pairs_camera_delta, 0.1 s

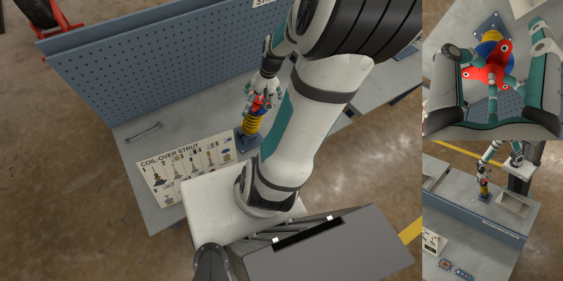R 200 -168 801, 1 46 89, -47 -78 41, 44, tips 0 -32 134, 89 -29 145, 17 22 133, -17 24 133, -89 -29 145. Base. Head -19 64. Camera 982, 0 -44 -90

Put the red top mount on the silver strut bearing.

position x=+0 y=-4 z=-6 grip=+2 thumb thumb_x=+0 thumb_y=-2 thumb_z=+2 index index_x=+0 index_y=+0 index_z=+0 middle middle_x=+1 middle_y=+1 middle_z=+0 ring ring_x=-1 ring_y=+1 ring_z=+0 little little_x=-1 little_y=+0 little_z=+0 | base forward=+0 left=+0 turn_left=+0.0
